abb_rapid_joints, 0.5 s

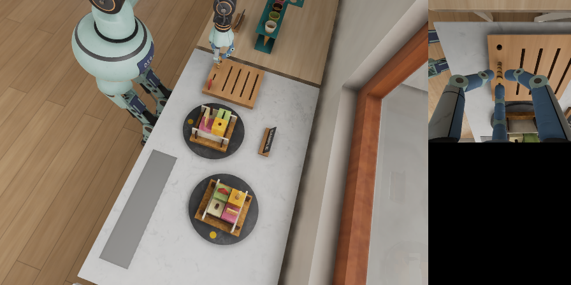R joints -9 18 125 -3 29 41, 374 61 915, 1 0 -100, 87 -49 1, 22, tips 0 -19 147, 16 9 146, -17 10 147. Torso joints 281. Base. Camera 556 -676 1734, -8 40 -91, 94 34 7
MoveAbsJ [-9.0,18.1,124.8,-2.7,29.1,40.7], vmax, fine, tool0;
g_MoveTo 21.8;
Set_thumb [0.0,-19.0,146.7];
Set_index [16.0,8.9,146.2];
Set_middle [-16.8,9.9,146.9];
Set_torso [281.1];
Set_base [0.0,0.0,0.0];

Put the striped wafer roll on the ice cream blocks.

MoveAbsJ [-8.9,19.6,125.0,-2.9,27.3,40.8], vmax, fine, tool0;
g_MoveTo 19.9;
Set_thumb [0.0,-16.5,146.6];
Set_index [14.0,7.9,146.7];
Set_middle [-14.2,8.4,147.0];
Set_base [-0.1,-0.1,0.0];
